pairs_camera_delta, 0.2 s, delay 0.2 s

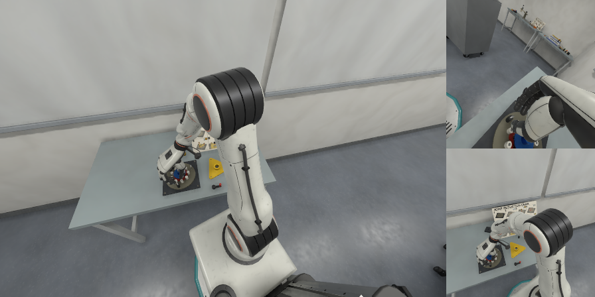R -243 154 778, 4 67 74, -87 39 -30, 22, tips 22 45 177, 34 87 178, 9 88 178, -14 57 93, -30 56 83. Camera 804, 0 -64 -77

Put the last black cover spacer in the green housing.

position x=+56 y=-70 z=+12 rotation rx=-0.6 ry=-4.5 rz=-3.5 grip=-1 thumb thumb_x=+0 thumb_y=-1 thumb_z=-1 middle middle_x=+0 middle_y=+0 middle_z=+0 ring ring_x=+0 ring_y=+0 ring_z=+0 little little_x=+0 little_y=-1 little_z=+1
